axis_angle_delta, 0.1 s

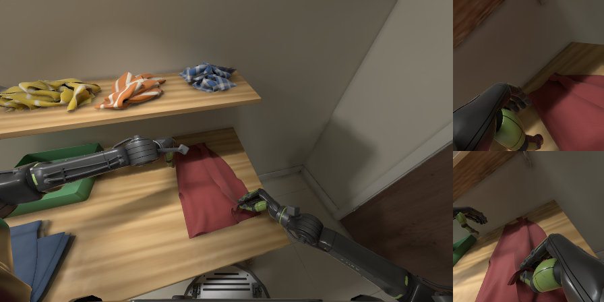R 355 -56 68, 2 92 -40, 100 -1 1, 0, tips 14 35 125, 22 49 125, 4 51 127, -13 47 121, -27 49 109. L 515 218 142, 17 1 -98, -98 -9 -17, 58, tips 15 -10 124, 21 -83 125, 4 -83 125, -13 -83 122, -27 -86 109. Base. Head 0 46. Camera 102 0 605, 70 0 -72, 0 -100 0

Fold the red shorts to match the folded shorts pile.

right position: -0.2 0.0 0.1; rotation: 0.61 -0.48 -0.63 0.2; thumb: 0.6 3.8 -1.9; index: -0.3 -2.1 -1.1; middle: 0.0 -1.3 -0.8; ring: 0.0 0.0 0.0; little: 0.0 0.1 0.0
left position: 0.0 0.0 0.0; gripper: 5.8; thumb: 0.0 0.0 0.0; middle: 0.0 0.0 0.0; little: 0.0 0.0 0.0
base: 0.0 0.0 0.0
